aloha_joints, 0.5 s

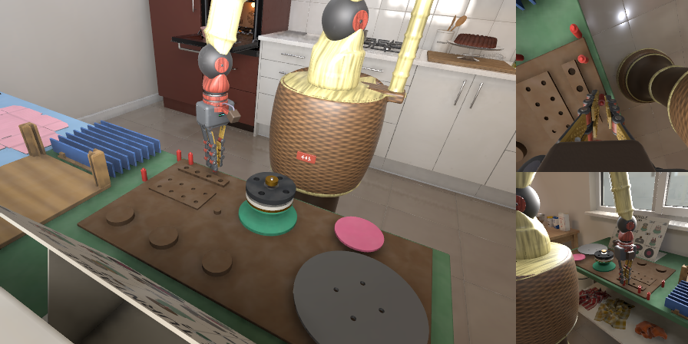R joints 34 12 48 106 1 13 76, 366 -223 47, 0 0 -100, -93 36 0, 12. Torso joints 254. Camera 998 178 483, -78 -33 -53, -43 90 7
[0.592, 0.218, 0.836, 1.854, 0.025, 0.228, 1.322, 0.09, 0.254]

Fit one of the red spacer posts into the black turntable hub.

[0.396, 0.101, 0.765, 1.926, 0.014, 0.345, 1.529, 0.06, 0.255]
